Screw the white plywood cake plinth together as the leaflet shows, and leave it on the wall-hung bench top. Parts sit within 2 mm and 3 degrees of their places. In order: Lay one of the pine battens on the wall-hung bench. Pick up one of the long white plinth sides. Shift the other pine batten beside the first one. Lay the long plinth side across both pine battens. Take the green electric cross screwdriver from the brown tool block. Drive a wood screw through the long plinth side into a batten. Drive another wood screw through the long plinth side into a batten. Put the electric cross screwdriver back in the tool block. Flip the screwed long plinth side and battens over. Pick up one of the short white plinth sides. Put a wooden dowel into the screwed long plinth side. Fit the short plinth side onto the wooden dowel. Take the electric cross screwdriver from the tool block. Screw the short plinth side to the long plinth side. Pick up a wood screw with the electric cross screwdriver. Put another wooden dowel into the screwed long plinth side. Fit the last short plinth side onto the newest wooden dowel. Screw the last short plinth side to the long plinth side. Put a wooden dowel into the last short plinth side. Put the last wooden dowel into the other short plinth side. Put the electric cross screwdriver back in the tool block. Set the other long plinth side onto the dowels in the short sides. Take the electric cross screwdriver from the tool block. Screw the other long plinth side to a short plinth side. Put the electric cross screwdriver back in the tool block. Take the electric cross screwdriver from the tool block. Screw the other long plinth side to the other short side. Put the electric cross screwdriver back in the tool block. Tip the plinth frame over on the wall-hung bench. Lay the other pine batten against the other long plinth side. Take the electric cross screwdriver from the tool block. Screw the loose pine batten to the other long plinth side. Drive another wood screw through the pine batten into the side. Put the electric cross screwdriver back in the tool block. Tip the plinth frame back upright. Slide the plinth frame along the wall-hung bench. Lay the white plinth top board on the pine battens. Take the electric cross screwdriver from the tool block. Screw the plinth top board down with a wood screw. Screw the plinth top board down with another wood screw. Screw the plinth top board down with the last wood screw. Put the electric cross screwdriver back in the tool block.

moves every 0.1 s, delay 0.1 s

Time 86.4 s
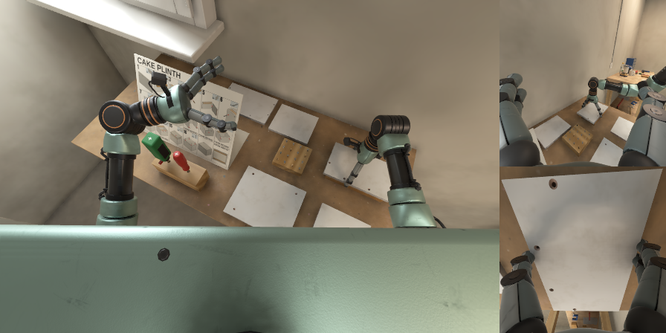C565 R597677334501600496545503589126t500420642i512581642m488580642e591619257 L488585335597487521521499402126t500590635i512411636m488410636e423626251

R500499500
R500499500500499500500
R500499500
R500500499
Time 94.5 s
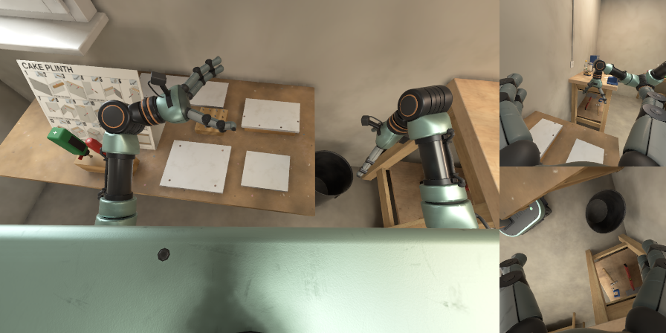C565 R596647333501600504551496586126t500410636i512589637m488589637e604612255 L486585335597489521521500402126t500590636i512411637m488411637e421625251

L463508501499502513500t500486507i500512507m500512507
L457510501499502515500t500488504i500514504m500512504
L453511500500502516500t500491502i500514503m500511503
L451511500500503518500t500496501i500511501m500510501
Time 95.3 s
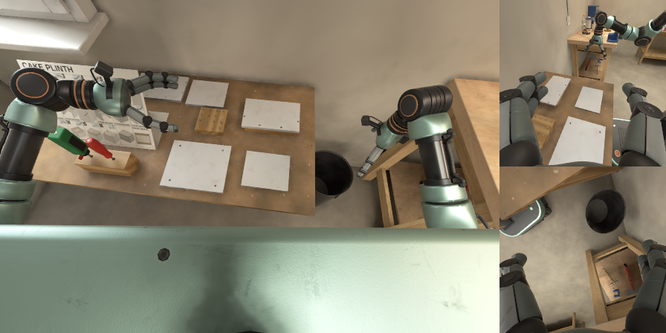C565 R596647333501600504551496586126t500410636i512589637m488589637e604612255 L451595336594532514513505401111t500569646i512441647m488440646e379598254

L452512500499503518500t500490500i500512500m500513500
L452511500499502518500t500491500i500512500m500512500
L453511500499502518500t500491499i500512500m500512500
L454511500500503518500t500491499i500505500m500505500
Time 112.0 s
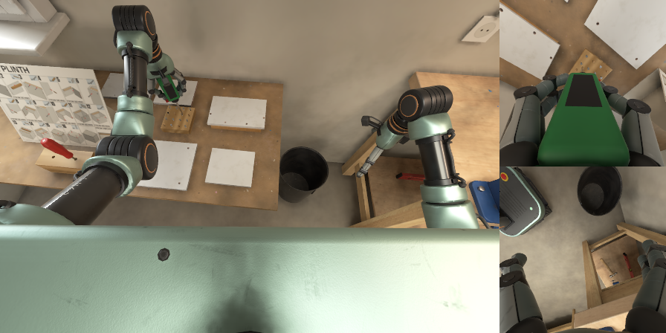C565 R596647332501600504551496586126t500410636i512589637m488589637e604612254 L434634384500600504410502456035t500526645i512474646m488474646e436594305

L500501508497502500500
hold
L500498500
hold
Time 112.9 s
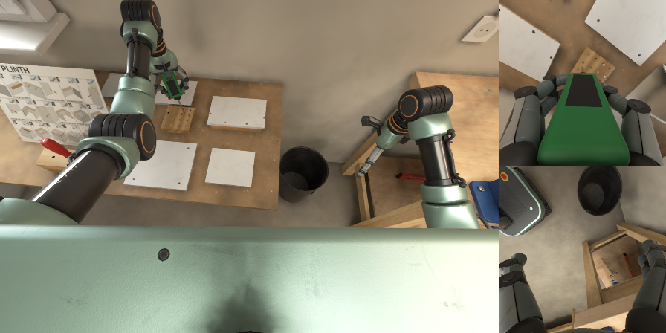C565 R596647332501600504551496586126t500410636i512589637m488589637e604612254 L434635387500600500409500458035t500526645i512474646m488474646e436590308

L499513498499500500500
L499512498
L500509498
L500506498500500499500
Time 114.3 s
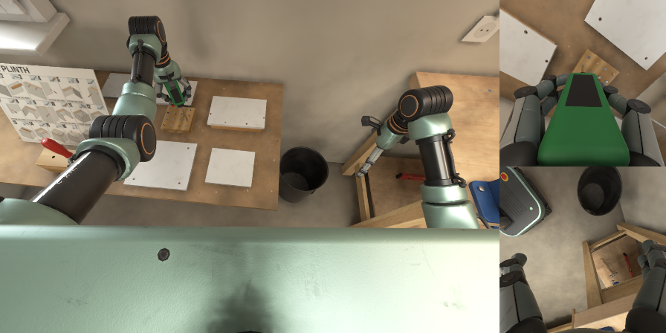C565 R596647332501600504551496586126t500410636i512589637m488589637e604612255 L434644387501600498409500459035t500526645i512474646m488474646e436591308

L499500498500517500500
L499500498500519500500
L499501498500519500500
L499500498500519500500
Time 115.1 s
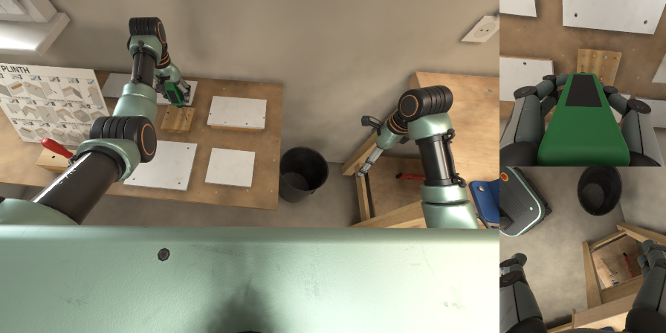C565 R596647333501600504551496586126t500410636i512589637m488589637e604612255 L433645387500600499401500512035t500526645i512474646m488474646e436591308

hold
hold
L500499498
hold
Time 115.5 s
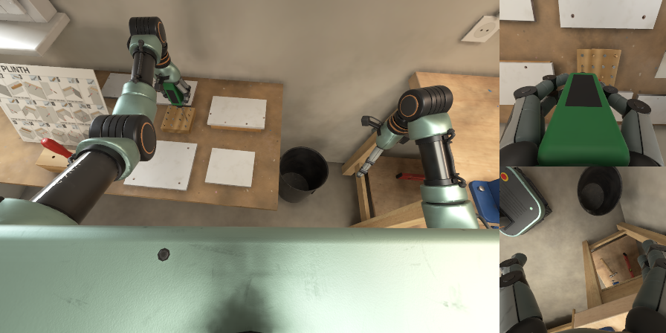C565 R596647333501600504551496586126t500410636i512589637m488589637e604612255 L433645387500600498401500513035t500526645i512474646m488474646e436590308

hold
L499496498
L499493498i500532488m500537482
L499488499
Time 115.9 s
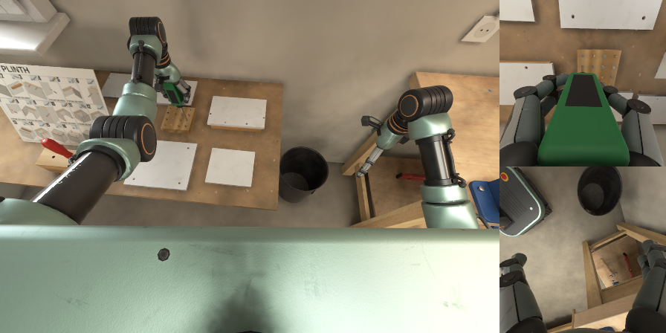C565 R596647332501600504551496586126t500410636i512589637m488589637e604612254 L433644387500600498401500513035t500526645i512474646m488474646e436591308

L500483499
L500481499
L500482498
L500484498
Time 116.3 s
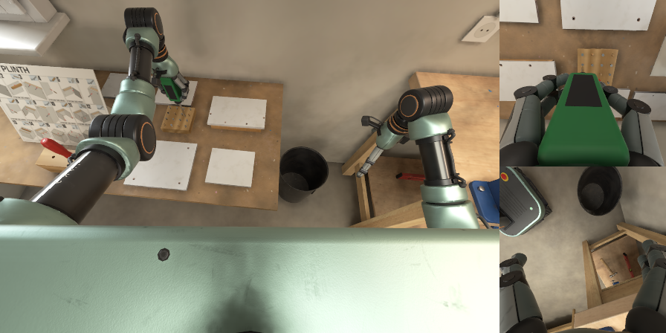C565 R596647332501600504551496586126t500410636i512589637m488589637e604612255 L433638387500600499401500513035t500526645i512474646m488474646e436590308

L500486498
L499489499
L499492499
hold
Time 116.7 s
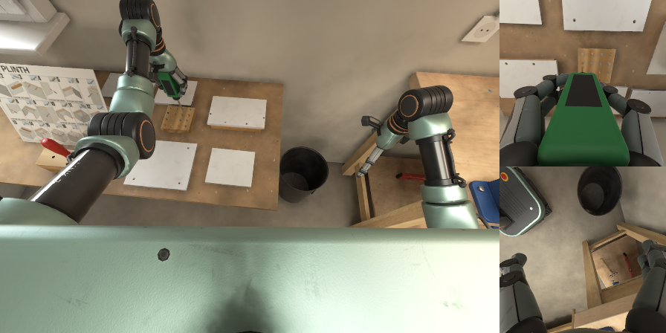C565 R596647332501600504551496586126t500410636i512589637m488589637e604612254 L433634387500600498401500513035t500526645i512474646m488474646e436589309

hold
hold
L501499498500499500500
L501501498500498500500
L501502498500497500500
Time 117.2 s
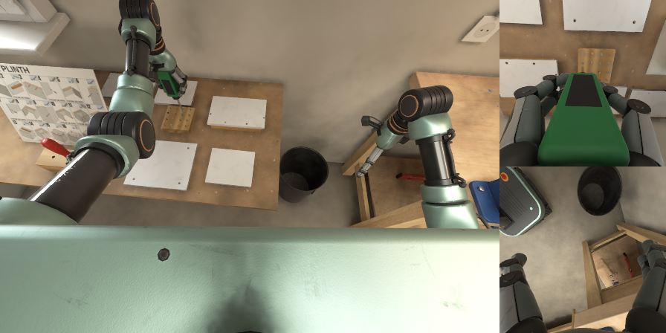C565 R596647332501600504551496586126t500410636i512589637m488589637e604612254 L434634387500600498401500512035t500526645i512474646m488474646e436589309

L500501498
hold
hold
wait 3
L499501498
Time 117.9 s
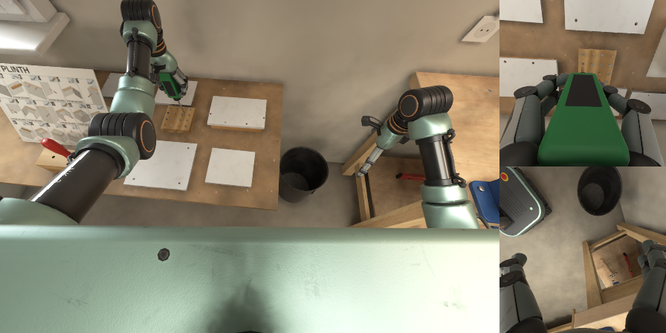C565 R596647332501600504551496586126t500410636i512589637m488589637e604612254 L434635387500600498400500510035t500526645i512474646m488474646e436589309

L499505498
L499510499
L499512499
L499512499
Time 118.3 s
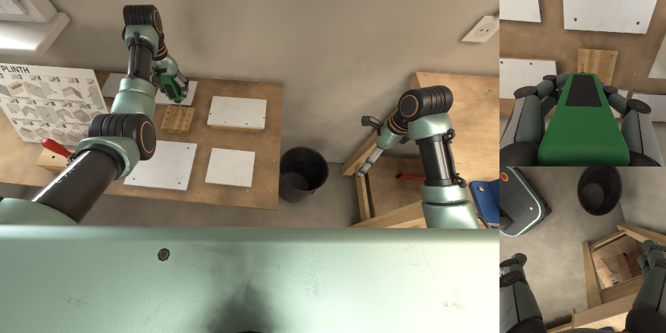C565 R596647332501600504551496586126t500410636i512589637m488589637e604612255 L433639387500600498400500510035t500526645i512474646m488474646e436590308

L499510498
L499506498
L499503498
hold
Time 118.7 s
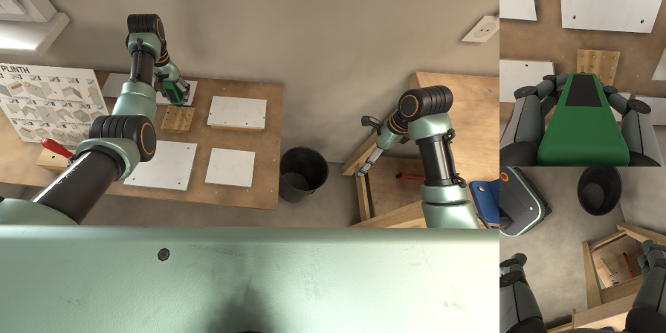C565 R596647332501600504551496586126t500410636i512589637m488589637e604612254 L433644387500600498400500510035t500526645i512474646m488474646e436591308

L500498499
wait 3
L500499498
hold
L500500498
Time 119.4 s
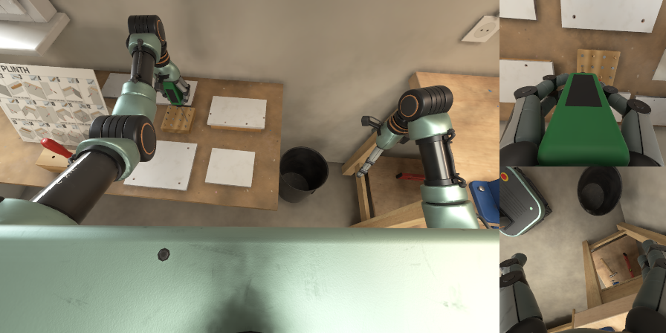C565 R596647332501600504551496586126t500410636i512589637m488589637e604612254 L433644387500600498400500510035t500526645i512474646m488474646e436591308

L500500499501501500500
L499500499501507500500
L499500498500515500500
L499499498500518500500
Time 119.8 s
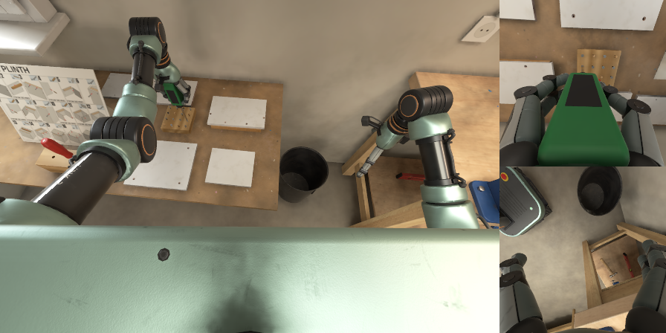C565 R596647332501600504551496586126t500410636i512589637m488589637e604612255 L433645387500600499401500514035t500526645i512474646m488474646e436591308

L499499498500519500500
L499499499500519500500
L499500499500519500500
L499500499500519500500
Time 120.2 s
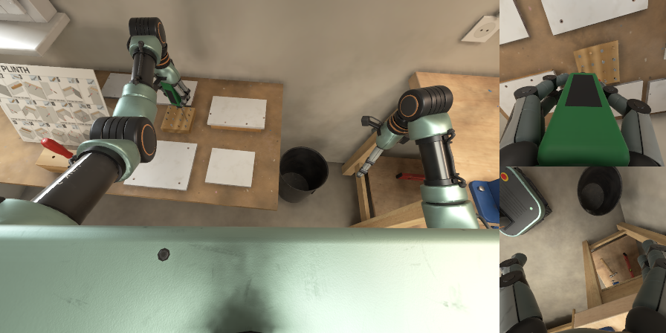C565 R596647332501600504551496586126t500410636i512589637m488589637e604612255 L433645387499600499409500541035t500526645i512474646m488474646e436591308

L499500498500517500500
L499500498500511500500
hold
hold
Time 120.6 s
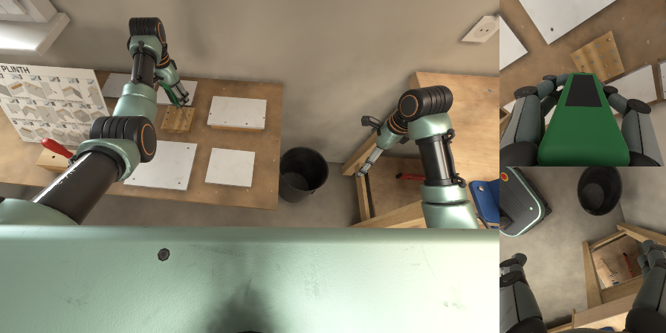C565 R596647333501600504551496586126t500410636i512589637m488589637e604612255 L433645387499600499421500561035t500526645i512474646m488474646e436591308

hold
hold
hold
L499497499
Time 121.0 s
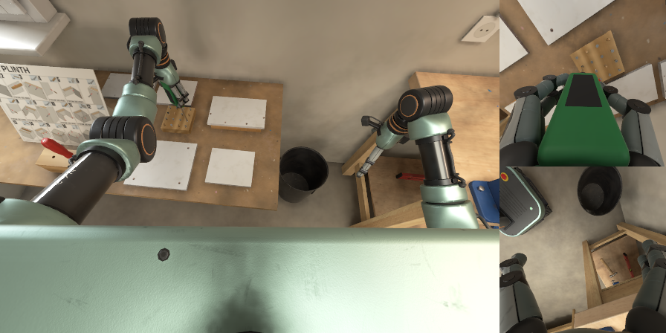C565 R596647333501600504551496586126t500410636i512589637m488589637e604612255 L433645387499600499421500561035t500526645i512474646m488474646e436591308

L499493499
L499487499
L500482499
L500480499
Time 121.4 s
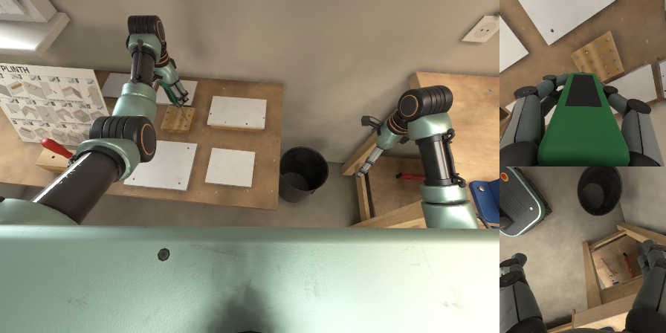C565 R596647332501600504551496586126t500410636i512589637m488589637e604612254 L433643387499600498421500561035t500526645i512474646m488474646e436591308

L500481499
L500484499
L500487498
L500490498
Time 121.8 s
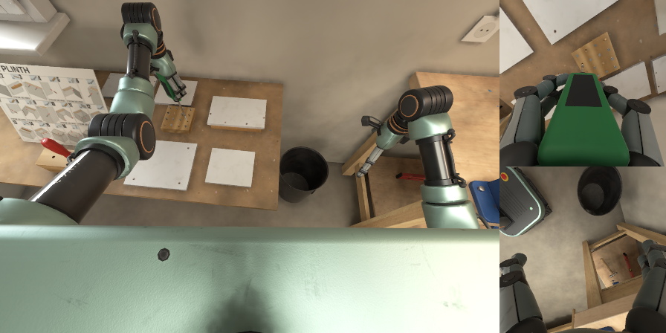C565 R596647332501600504551496586126t500410636i512589637m488589637e604612255 L433636387499600499421500561035t500526645i512474646m488474646e436589309

L500493499
L499495499
hold
hold
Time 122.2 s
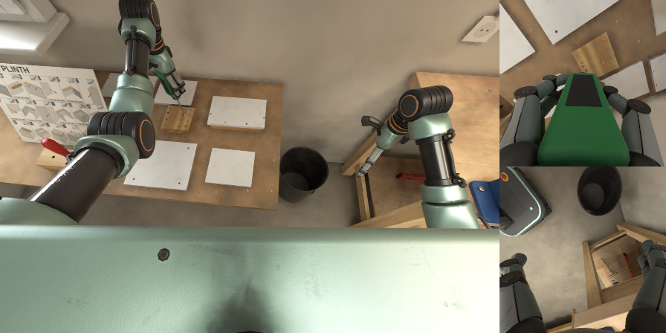C565 R596647332501600504551496586126t500410636i512589637m488589637e604612254 L433634387499600499421500561035t500526645i512474646m488474646e436589309

hold
hold
hold
hold
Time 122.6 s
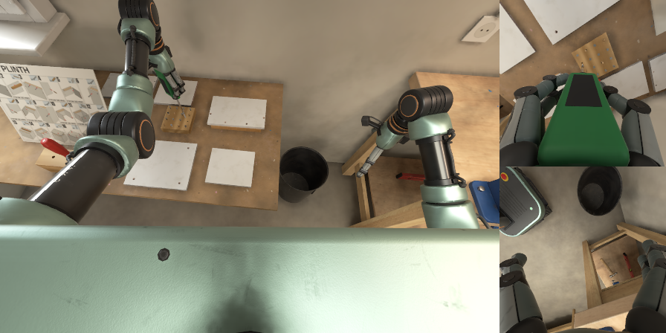C565 R596647332501600504551496586126t500410636i512589637m488589637e604612254 L433634387499600499421500561035t500526645i512474646m488474646e436589309

hold
hold
hold
hold
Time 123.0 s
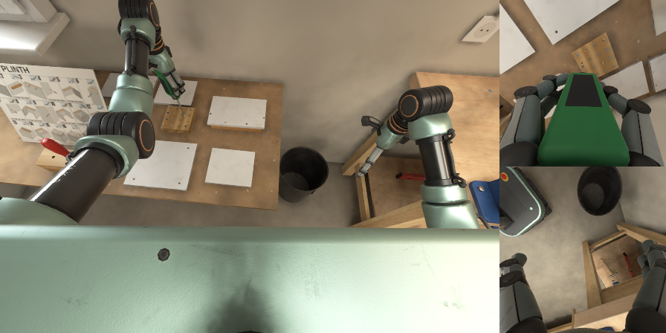C565 R596647332501600504551496586126t500410636i512589637m488589637e604612254 L433634387499600499421500561035t500526645i512474646m488474646e436589309

Rt500501502i500499501m500499501 Lt500457477m500537481
Rt500505504i500495503m500495503
Rt500511507i500490507m500490507
Rt500513508i500487508m500487508
Rt500511507i500489507
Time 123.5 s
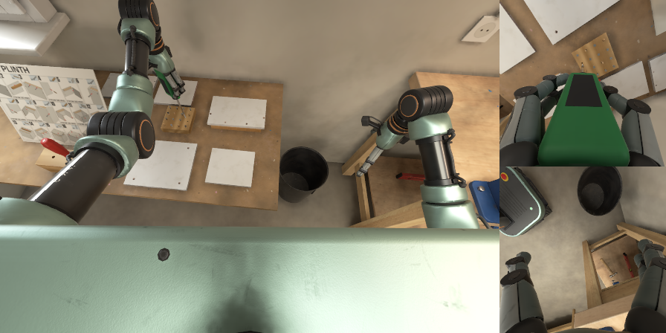C565 R596647332501600504551496586126t500416641i512583641m488583641e604612254 L433634387499600499421500561035t500526645i512474646m488475646e436589309

Rt500506504i500493504m500493504
hold
Rt500501500
Rt500502500i500498500m500497500
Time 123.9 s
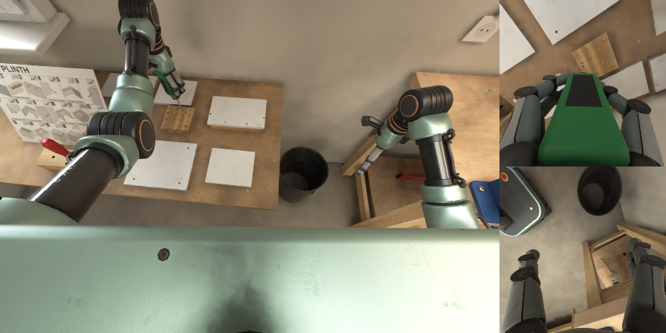C565 R596647332501600504551496586126t500424646i512574647m488574646e604612254 L433634387499600499421500561035t500526645i512474646m488475646e436589309

R495500501501500502500t500510500i500490500m500489500 L503497499
R487501505502499504500t500512500i500488500m500488500 L506497500
R477503510503499506500t500511500i500489500m500489500 L510496500501501500500
R469504514504499509500t500508499i500490499m500489499 L514496500501502499500
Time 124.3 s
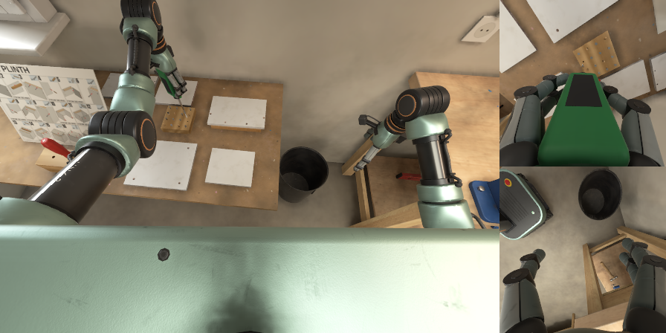C565 R590648335496600506550497586109t500436646i512562647m488562647e601614256 L435633387499600499421500561035t500526645i512474646m488475646e437589309

R462506518505498511500t500506500i500489500m500489500 L517497500501503499500
R456507521506498513500t500505500i500489500m500488500 L521497500501503500500
R453508522507498514500t500506500i500488500m500487500 L522497500501503500500
R453507522507497514500t500507500i500489500m500488500 L523497500501503500500
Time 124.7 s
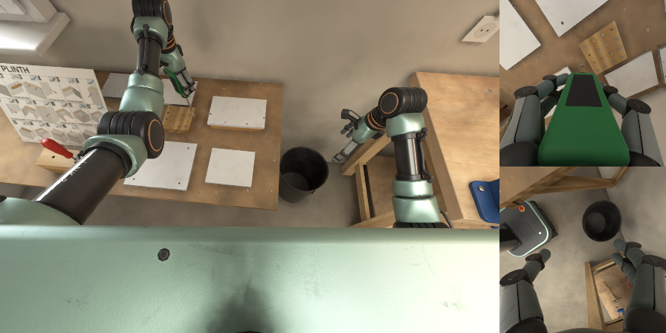C565 R575651343480597512549499587091t500443646i512551647m488550647e592618259 L443633388500600500423500564035t500526645i512474646m488475646e441589309

R453507522507497514500t500508500i500489500m500488500 L522496500501503500500
R453507522507498514500t500509500i500488500m500488500 L522496499501503500500
R453508522507498514500t500509500i500488500m500488500 L522496499501503500500
R453508522507498515500t500509500i500488500m500488500 L522496499501503500500
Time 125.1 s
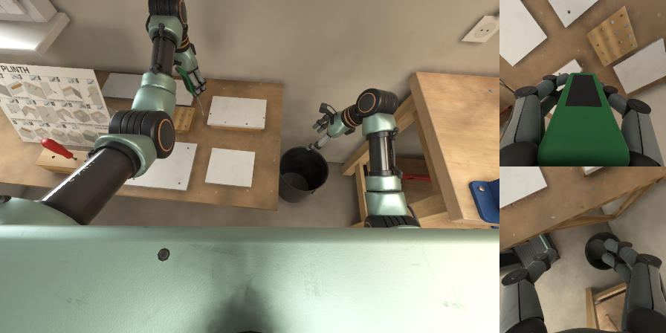C565 R554654353460589520545500589068t500452646i512538647m488536647e579622263 L452632389500600502426499568035t500526645i512474646m488475646e447588309

R454508522507498514500t500509500i500488500m500488500 L521495498500503500500
R453508522507498514500t500511500i500488500m500495500 L522496497500503501500
R455508521507498513500t500512500i500494500m500495500 L521497496500504501500
R457507521507498513500t500512500i500495500m500496500 L521497495500504500500
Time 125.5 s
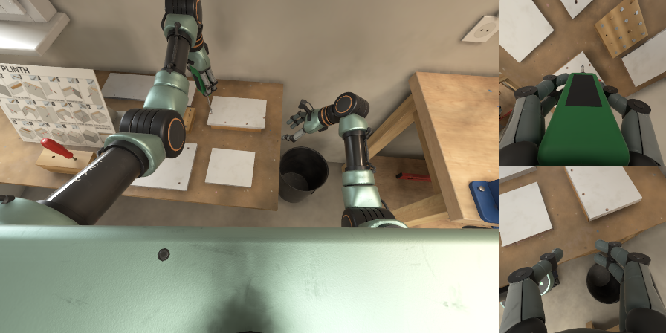C565 R533658363442577526542501591044t500464646i512524647m488525647e567622268 L462632388499600502430498571035t500526645i512474646m488475646e452587309

R462506518506498512500t500512499 L518498494499503500500
R465506516505499511500t500508497i500492498m500493498 L516499494499503500500
R470505513504499509500t500502500i500499500m500499500 L513499494499503500500
R473504512504499508500t500506499i500496499m500496499 L511500494499502500500
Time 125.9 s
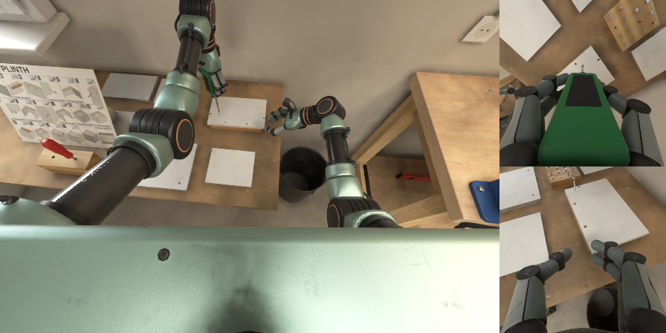C565 R515661372428563530539501592025t500476644i512518646m488519646e558620274 L470632386499600500434499575035t500526645i512474646m488475646e458586308

R479503510504499506500t500517494i500489496m500489496 L509500494499502500500
R483502508503500505500t500502500i500502500m500502500 L508499495
R488501505502500504500i500505501m500505501 L505498496499501500500
R491500502 L503498496
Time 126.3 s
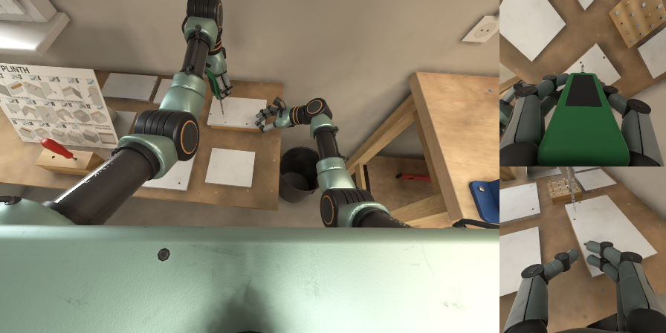C565 R508663376423555532538500592018t500482644i512517645m488517645e555618278 L473632385498600499435500576035t500526645i512474646m488475646e460586308

R495500501501500501500 L502498497
Rt500498501m500501501
hold
hold
hold
